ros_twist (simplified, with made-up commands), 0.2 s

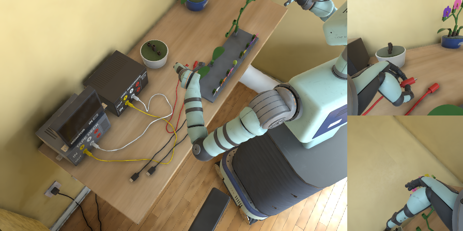R 489 -127 325, 7 99 12, 98 -9 19, 81, tips 13 -10 103, 18 89 104, 3 90 105. L 510 291 41, 33 -55 -77, -86 -52 0, 4, tips 14 -26 90, 16 -48 93, 5 -37 53. Base. Camera -211 701 1182, 41 -20 -89, -44 -90 0

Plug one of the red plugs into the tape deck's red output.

right_twist: {linear: {x: 0.000, y: 0.000, z: 0.000}, angular: {x: 0.00, y: 0.00, z: 0.00}}
right_gripper: {position: 0.081}
right_thumb: {thumb_x: 0.000, thumb_y: 0.000, thumb_z: 0.000}
right_index: {index_x: 0.000, index_y: 0.000, index_z: 0.000}
right_middle: {middle_x: 0.000, middle_y: 0.000, middle_z: 0.000}
left_twist: {linear: {x: -0.058, y: 0.123, z: 0.022}, angular: {x: 0.01, y: 0.02, z: 0.41}}
left_gripper: {position: 0.000}
left_thumb: {thumb_x: 0.000, thumb_y: 0.000, thumb_z: 0.000}
left_index: {index_x: 0.000, index_y: 0.000, index_z: 0.000}
left_middle: {middle_x: 0.000, middle_y: 0.000, middle_z: 0.000}
cmd_vel: {linear: {x: 0.000, y: 0.000}, angular: {z: 0.00}}
